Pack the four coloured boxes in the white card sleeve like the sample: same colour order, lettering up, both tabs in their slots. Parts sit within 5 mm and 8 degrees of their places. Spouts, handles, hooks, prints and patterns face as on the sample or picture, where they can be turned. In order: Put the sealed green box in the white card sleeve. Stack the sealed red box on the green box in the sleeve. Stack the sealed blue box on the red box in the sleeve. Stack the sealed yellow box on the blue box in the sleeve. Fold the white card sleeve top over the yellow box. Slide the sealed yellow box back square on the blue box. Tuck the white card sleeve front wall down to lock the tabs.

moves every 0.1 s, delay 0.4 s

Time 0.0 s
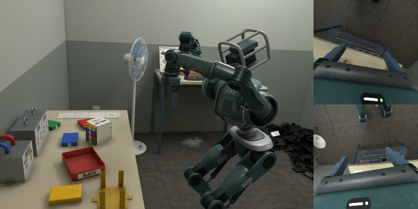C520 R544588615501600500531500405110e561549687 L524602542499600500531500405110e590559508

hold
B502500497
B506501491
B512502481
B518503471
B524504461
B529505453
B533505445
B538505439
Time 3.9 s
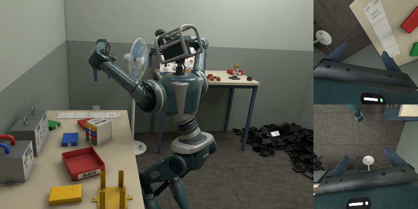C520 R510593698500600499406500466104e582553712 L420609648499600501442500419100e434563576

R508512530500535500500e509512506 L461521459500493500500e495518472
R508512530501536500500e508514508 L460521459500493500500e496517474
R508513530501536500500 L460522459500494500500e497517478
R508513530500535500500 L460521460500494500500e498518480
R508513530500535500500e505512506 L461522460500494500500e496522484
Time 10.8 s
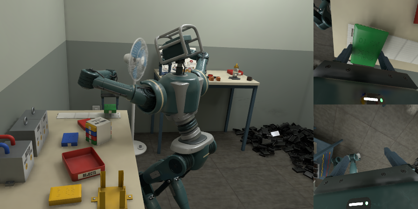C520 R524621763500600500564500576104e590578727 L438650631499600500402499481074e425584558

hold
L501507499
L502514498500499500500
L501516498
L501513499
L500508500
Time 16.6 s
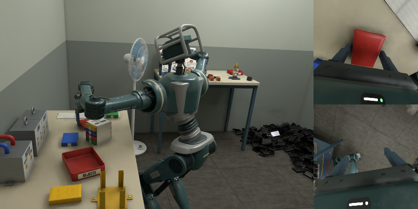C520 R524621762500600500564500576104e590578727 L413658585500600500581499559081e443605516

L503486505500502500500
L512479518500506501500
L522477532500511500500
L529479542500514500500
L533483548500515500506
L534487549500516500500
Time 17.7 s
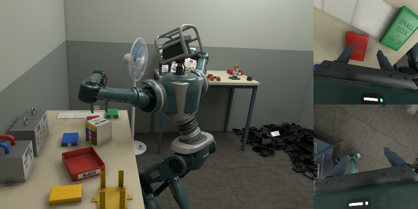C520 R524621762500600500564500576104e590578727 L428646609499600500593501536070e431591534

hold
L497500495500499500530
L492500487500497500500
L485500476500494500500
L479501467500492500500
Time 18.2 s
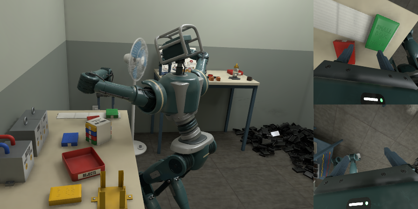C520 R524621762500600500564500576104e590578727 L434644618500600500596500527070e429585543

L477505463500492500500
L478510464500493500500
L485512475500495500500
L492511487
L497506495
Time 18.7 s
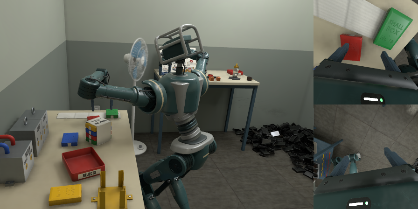C520 R524621762500600500564500576104e590578727 L428644608500600500594500535100e432590533

hold
L500500500
hold
hold
L499504502500500500489
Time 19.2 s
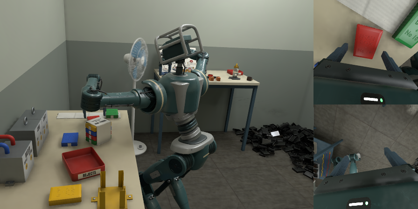C520 R524621762500600500564500576104e590578727 L422649596501600500591499542100e437599522

L499509504
L499515505
L499518504
L499517502
L500513501500500500482
L500507500
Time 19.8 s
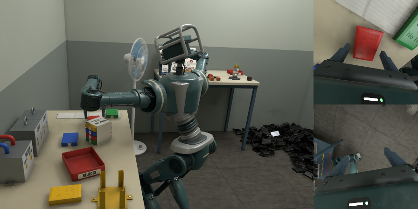C520 R524621762500600500564500576104e590578727 L421652597500600500591500542089e437599523

L500503500
hold
hold
L501494501500500500497
L503485504500501500500e499492503
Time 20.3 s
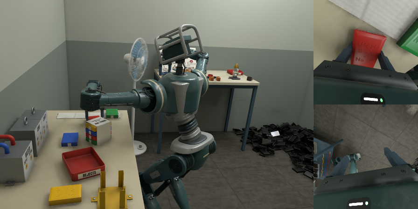C520 R524621762500600500564500576104e590578727 L421659598500600500591500542074e435599524

L510474515501505501500e495484513
L519469527500508501500e490476524
L527472538500511500500e487471536
L531480545500511500500e487468547
L532491546500510500500
L530500543500508499500
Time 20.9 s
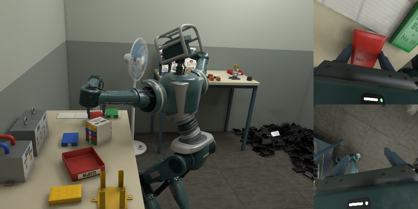C520 R524621762500600500564500576104e590578727 L424651602500600500593500537074e435596526

L522504531500505499500
L513504519501503499500
L506503509
hold
L500500501
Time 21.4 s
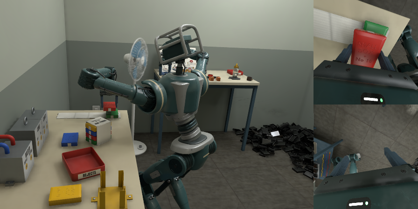C520 R524621763500600500564500576104e590578727 L439644626500600499598500520074e427582550

hold
L500500500
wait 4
L500500499
hold
hold
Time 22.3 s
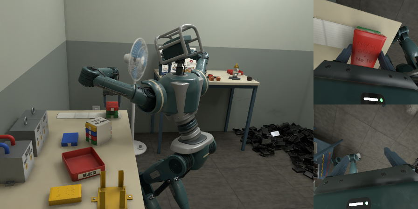C520 R524621762500600500564500576104e590578727 L441645630500600500598500519074e426581556

hold
L499507500
L498514500
L499515500
L500512500
L500508500
L499504500500501500513
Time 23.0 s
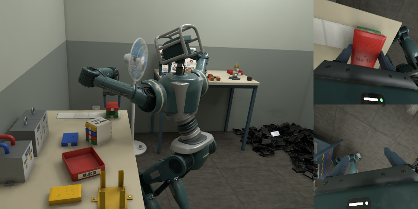C520 R524621762500600500564500576104e590578727 L441646629500600500598500519074e426581556

hold
L500501500
hold
hold
hold
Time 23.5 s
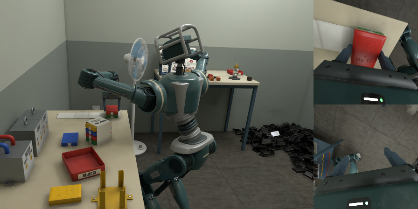C520 R524621762500600500564500576104e590578727 L441652629500600500598500518080e425584557

L500493500
L500484500
L499470500e506485497
L499458500
L500452500499500501500
L500454500
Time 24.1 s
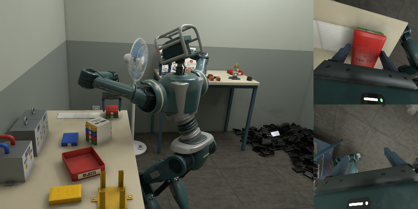C520 R524621762500600500564500576104e590578727 L441651629501600500598499518087e425584556

L500465501
L500479500
L500490500
hold
hold
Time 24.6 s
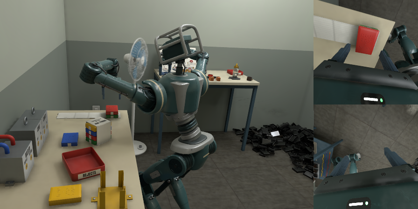C520 R524621762500600500564500576104e590578727 L441630629500600500598500518087e429575555

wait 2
B499500501
B495503511
B488508527
B483512538
B483511538
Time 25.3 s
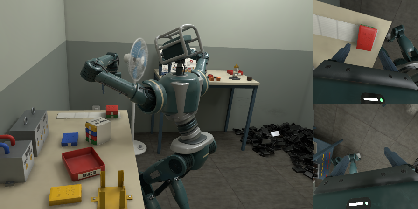C520 R524621762500600500564500576104e590578727 L441624629500600500598500518087e430574555

B489507525
B494504513
B493506518
B487511532
B484513539
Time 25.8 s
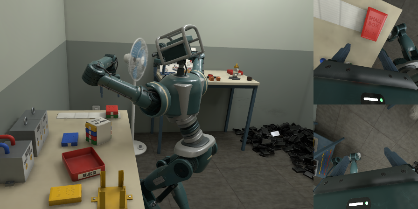C520 R511621752500600500557500582104e580578723 L441624612500600500596500527087e437574537

B486511532
B493506518
L500500502500500500500 B495505514
B491510525
B486515538
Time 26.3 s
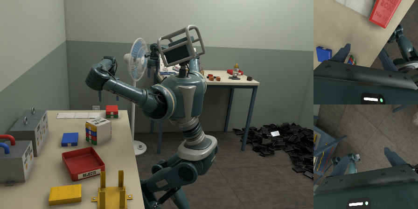C520 R499621741500600500549500587104e570578719 L442624595500600500593500536087e446574520

B485515538
B491509523
B495505514
B494508520
B489514533
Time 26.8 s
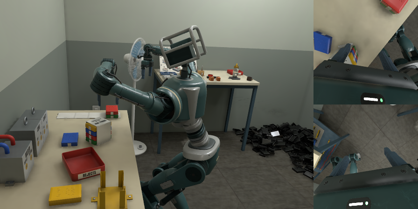C520 R487621729500600500540500592104e560578714 L445624578500600500589500545087e455574503

B487517538
B490513530
hold
L500500502
hold
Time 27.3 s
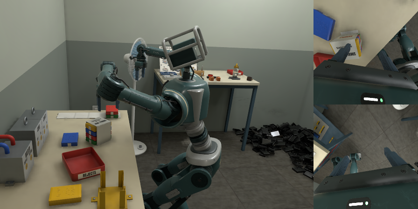C520 R476621716500600500531500595104e550578707 L448624561500600500584500554087e466574488

hold
hold
hold
L492500498500502500514
L482501496500504500500
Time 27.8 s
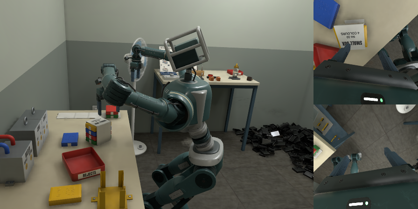C520 R470621707500600500526500597104e545578703 L451624551500600500582500558087e472574479

L466502493500508500500
L452502491500511500500
L443502488500513500500
L440502487500514500500e489506513
L439503487501515501500e488505517
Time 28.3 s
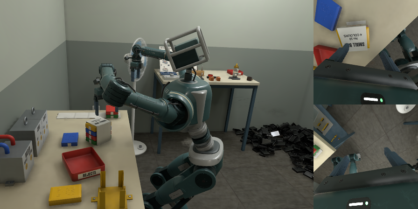C520 R470621707500600500526500597104e545578703 L447624550500600500583500556098e471575479

L440508488500514501500e486507521
L452521490500511501500e487512517
L468534493500508501500
L483542496
L494544499
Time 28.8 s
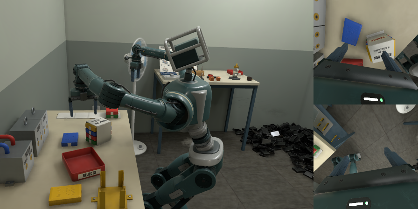C520 R470621707500600500526500597104e545578703 L418625543501600500594499534101e465579485

L499535501
L500524500
L500512500
hold
hold
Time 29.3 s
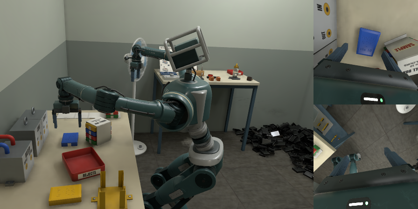C520 R470621707500600500526500597104e545578703 L403643538500600500597500523101e460587490

hold
hold
L501504499
L501509498
L501515497
L501518498
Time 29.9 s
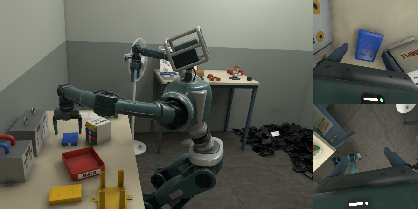C520 R470621707500600500526500597104e545578703 L403649539500600500597500523101e459590489

L501516499
L500512499
L500507500
L500503500500499500471
L500501500
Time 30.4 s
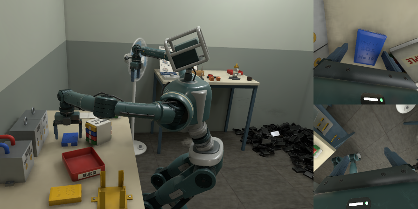C520 R470621707500600500526500597104e545578703 L404656538500600500597500523101e459592488

hold
hold
hold
hold
hold
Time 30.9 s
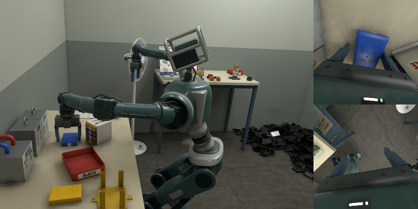C520 R470621707500600500526500597104e545578703 L404659537500600500597500524086e459594488

L500500500500501500497
hold
hold
hold
hold
L500492501
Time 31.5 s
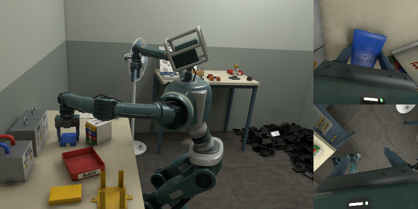C520 R470621707500600500526500597104e545578703 L404659537500600500597500523074e459594488

L500484505
L499476521e496486517
L498474537
L501474550
L506476555
L514481555
L522485555500501500500
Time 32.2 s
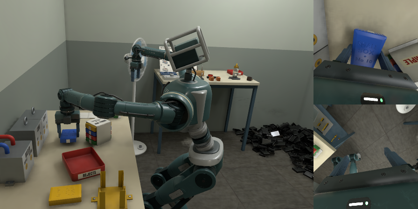C520 R470621707500600500526500597104e545578703 L403653541500600500597500523074e458591491

L528488554
L532490553500502500500
L533491551e504489534
L533491552500501500500
L533491551500501500500
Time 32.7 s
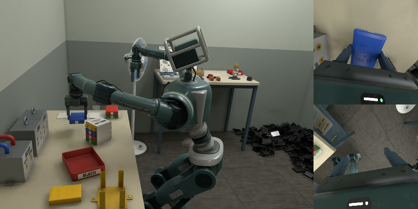C520 R470621707500600500526500597104e545578703 L407641570500600500597500522074e454585511

L533492552501502500500
L532495550
L530500548500501500500
L527506544
L524510538
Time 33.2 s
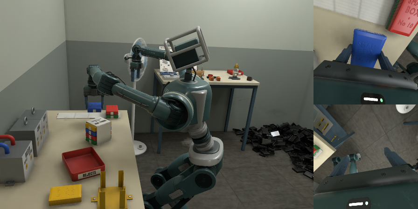C520 R470621707500600500526500597104e545578703 L424636599500600499598500520074e455581531

L517510527
L511507518
L505504509
hold
hold
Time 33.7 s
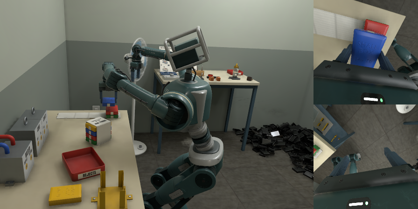C520 R470621707500600500526500597104e545578703 L438637624500600499598500518074e461583553

L500500500
hold
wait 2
L500507499
L499514499
L499515499
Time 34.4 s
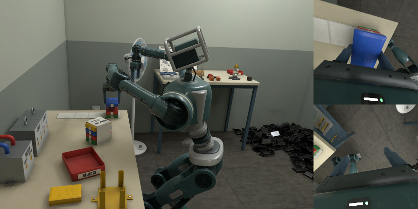C520 R470621707500600500526500597104e545578703 L441639629500600500598500518074e463584557

L499512500
L500508500
L500504500500500500513
hold
hold
